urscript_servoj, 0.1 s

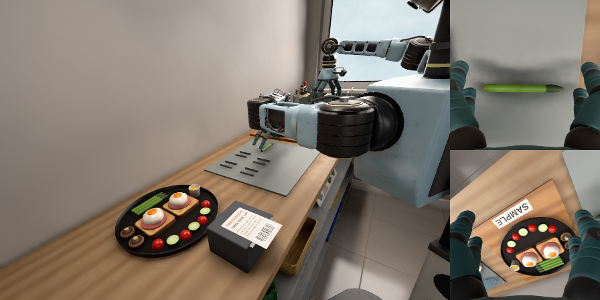R joints 117 31 -106 66 -69 99 123, 564 -217 218, 0 0 -100, 0 100 0, 112, tips 19 -66 131, 19 66 131, -19 66 131, -19 -66 131. L joints 86 9 -89 59 -113 86 -7, 630 77 44, 29 18 -94, 53 -85 0, 112, tips 18 72 128, 19 -72 128, -19 -72 128, -19 72 128. Torso joints 650. Base. Camera -210 573 418, 87 -30 -39, -35 -93 -8
servoj([2.0485, 0.5472, -1.8497, 1.1458, -1.1959, 1.7194, 2.1415]) # right
rq_move(0) # right
set_thumb([0.019, -0.066, 0.131]) # right
set_index([0.019, 0.066, 0.131]) # right
set_middle([-0.019, 0.066, 0.131]) # right
set_ring([-0.019, -0.066, 0.131]) # right
servoj([1.5094, 0.1576, -1.5542, 1.0274, -1.9784, 1.4975, -0.1294]) # left
rq_move(0) # left
set_thumb([0.018, 0.072, 0.128]) # left
set_index([0.019, -0.072, 0.128]) # left
set_middle([-0.019, -0.072, 0.128]) # left
set_ring([-0.019, 0.072, 0.128]) # left
set_torso([0.650])
set_base([0.000, 0.000, 0.0000])

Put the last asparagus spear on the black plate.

servoj([1.4815, 0.1654, -1.5638, 1.0330, -1.9898, 1.4632, -0.1180]) # left
set_index([0.019, -0.073, 0.127]) # left
set_base([0.000, 0.000, 0.0003])
